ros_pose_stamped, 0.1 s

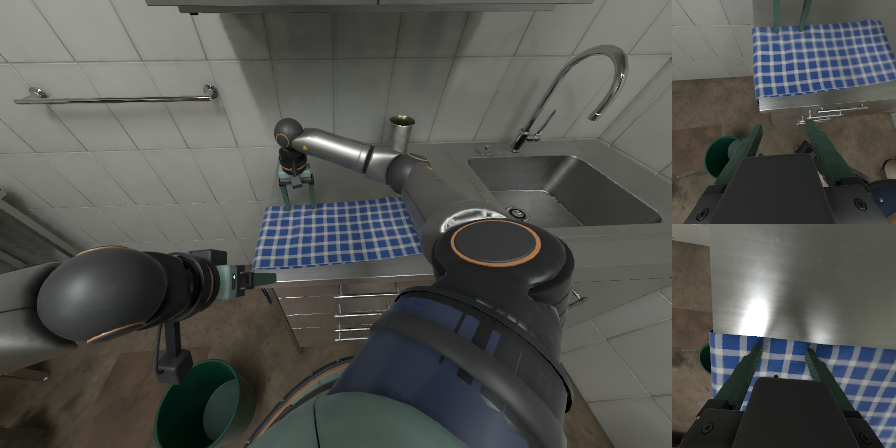R 507 -357 924, 1 0 -100, -67 -75 0, 63. L 331 -99 1038, 26 -44 -86, -72 -68 12, 63. Head -48 48. Camera 92 -58 1396, 45 -50 -74, -74 -67 0
right_pose: {position: {x: 0.5065, y: -0.3574, z: 0.9240}, orientation: {x: 0.934, y: -0.356, z: 0.004, w: 0.001}}
right_gripper: {position: 0.0629}
left_pose: {position: {x: 0.3307, y: -0.0989, z: 1.0382}, orientation: {x: 0.892, y: -0.368, z: 0.212, w: 0.157}}
left_gripper: {position: 0.0634}
head: {pan: -0.839, tilt: 0.839}

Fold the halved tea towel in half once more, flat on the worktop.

right_pose: {position: {x: 0.5010, y: -0.3636, z: 0.9200}, orientation: {x: 0.934, y: -0.356, z: 0.003, w: 0.001}}
right_gripper: {position: 0.0630}
left_pose: {position: {x: 0.3309, y: -0.0994, z: 1.0380}, orientation: {x: 0.892, y: -0.368, z: 0.211, w: 0.157}}
